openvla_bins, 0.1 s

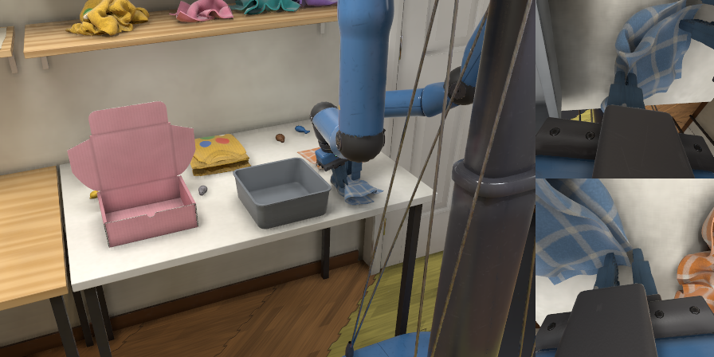R 264 -15 1653, 3 88 48, -52 -40 76, 21. L 215 9 1537, 29 79 54, 89 -43 17, 2. Base. Camera 1584, -3 -88 -48

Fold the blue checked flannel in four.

129 129 127 129 128 129 47 128 128 128 128 128 128 0 128 128 128
